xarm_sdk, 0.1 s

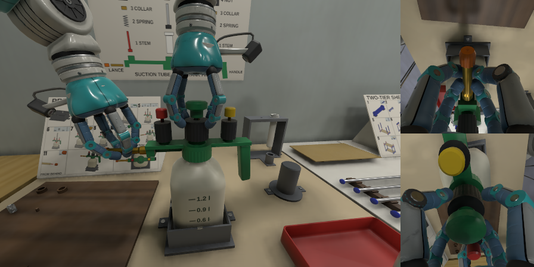R 353 -205 255, -1 1 -100, -6 100 1, 51, tips 0 -32 123, 32 0 123, 0 32 123, -32 0 123. L 427 -87 197, -14 -21 -97, 96 21 -19, 12, tips 0 13 122, 12 0 122, 0 -13 123, -14 0 123. Base. Head -38 20. Camera 151 -57 315, 75 -58 -34, -61 -79 0
right.set_servo_cartesian([353.0, -204.6, 255.4, 179.7, -0.3, -176.5])
right.set_gripper_position(340)
right.move_thumb(0.0, -31.9, 122.5)
right.move_index(31.9, 0.0, 122.8)
right.move_middle(0.0, 32.0, 122.8)
right.move_ring(-31.9, 0.0, 122.8)
left.set_servo_cartesian([427.2, -87.1, 196.9, -168.9, 10.1, 104.3])
left.set_gripper_position(84)
left.move_thumb(0.0, 12.8, 122.2)
left.move_index(12.1, 0.0, 122.4)
left.move_middle(0.0, -13.1, 122.7)
left.move_ring(-14.0, 0.0, 122.7)
base.move(0.0, 0.0, 0.0)
head.move(-37.7, 19.5)

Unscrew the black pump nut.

right.set_servo_cartesian([352.9, -205.0, 255.5, 179.7, -0.2, -176.3])
right.set_gripper_position(331)
right.move_thumb(0.0, -30.5, 122.5)
right.move_index(30.4, 0.0, 122.8)
right.move_middle(0.0, 30.5, 122.8)
right.move_ring(-30.4, 0.0, 122.8)
left.set_servo_cartesian([426.8, -87.1, 199.2, -169.0, 10.0, 104.4])
left.set_gripper_position(0)
left.move_thumb(-1.0, -2.2, 112.4)
left.move_index(-7.7, 0.0, 109.5)
left.move_middle(-4.0, 7.9, 109.7)
left.move_ring(8.1, 0.0, 109.7)
